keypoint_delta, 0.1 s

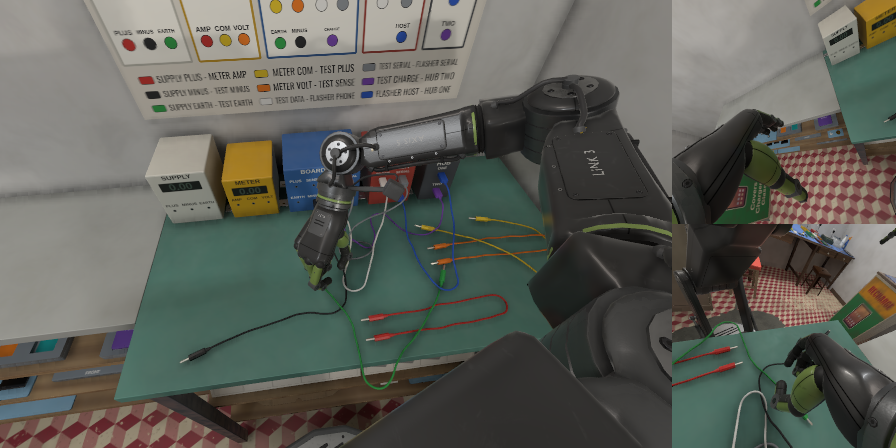R -2 503 302, 19 98 -10, -60 3 -80, 13, tips 17 27 107, 17 66 107, 7 44 74, -10 40 66, -21 39 59. L -436 316 35, 0 100 0, 49 0 -87, 96, tips 15 12 123, 21 -106 124, 4 -106 125, -13 -107 122, -28 -104 102. Base. Head -29 50. Camera 575, 0 76 65, 100 0 0

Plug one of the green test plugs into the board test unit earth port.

R492502491502498527517501528t500501500i500499500m500500500r500501500l500500500 L500500500 B500500500
